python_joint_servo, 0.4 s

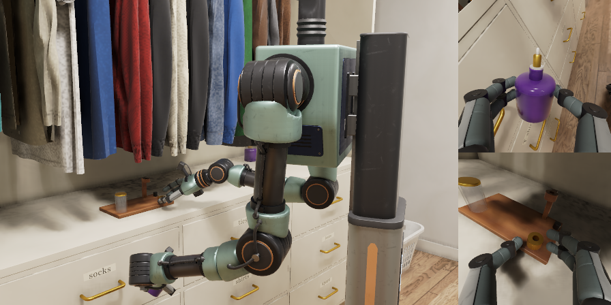R joints -6 4 107 1 -38 77, 599 -262 845, 89 -1 -46, 12 -96 24, 38, tips 0 -28 146, 12 27 146, -12 26 146. L joints -2 -5 77 57 -62 -41, 470 12 693, 33 -79 -52, -84 0 -54, 53, tips 0 36 145, 12 -34 147, -12 -34 147. Torso joints 695. Base. Camera -173 1046 1298, 37 -91 -20, -92 -38 0
right.servo_j([-0.101, 0.065, 1.863, 0.025, -0.657, 1.339])
right.gripper.move(0.038)
right.move_thumb(0.000, -0.028, 0.146)
right.move_index(0.012, 0.027, 0.146)
right.move_middle(-0.012, 0.026, 0.146)
left.servo_j([-0.038, -0.087, 1.350, 1.001, -1.079, -0.709])
left.gripper.move(0.053)
left.move_thumb(0.000, 0.036, 0.145)
left.move_index(0.012, -0.034, 0.147)
left.move_middle(-0.012, -0.034, 0.147)
torso.move(0.695)
base.move(0.000, 0.000, 0.000)

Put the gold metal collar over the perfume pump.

right.servo_j([-0.059, 0.060, 1.806, 0.026, -0.641, 1.332])
left.servo_j([-0.039, -0.087, 1.352, 1.001, -1.079, -0.709])
left.gripper.move(0.038)
left.move_thumb(0.000, -0.003, 0.131)
left.move_index(0.012, -0.002, 0.136)
left.move_middle(-0.012, -0.001, 0.136)
